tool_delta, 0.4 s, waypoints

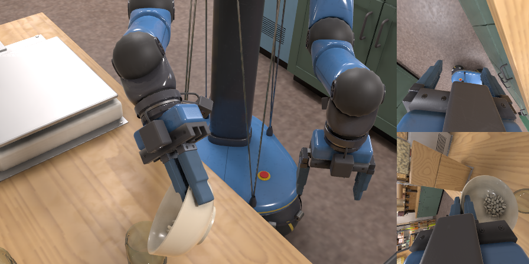R 2 497 411, 39 52 -76, -72 68 10, 12. L 246 655 566, 0 100 0, -99 0 13, 94. Camera 1557, 0 67 74, 100 -1 0

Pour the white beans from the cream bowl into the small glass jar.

R501504495506497505488 L499500500
